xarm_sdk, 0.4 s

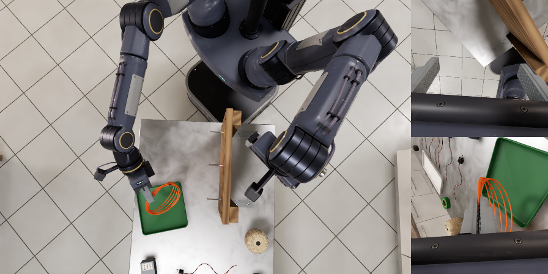R 652 237 1003, 30 71 -64, -4 -66 -75, 2. L 350 377 1188, 0 0 -100, 0 -100 0, 110. Camera 475 303 1847, -8 -10 -99, -74 67 -1
right.set_servo_cartesian([652.5, 237.2, 1002.9, -130.7, -9.6, -14.6])
right.set_gripper_position(17)
left.set_servo_cartesian([350.2, 376.8, 1188.1, 179.9, 0.1, 0.0])
left.set_gripper_position(850)

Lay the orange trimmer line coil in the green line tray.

right.set_servo_cartesian([680.8, 250.9, 1004.0, -122.9, -23.7, -17.8])
right.set_gripper_position(0)
left.set_servo_cartesian([350.1, 376.8, 1188.1, 179.9, 0.1, 0.0])
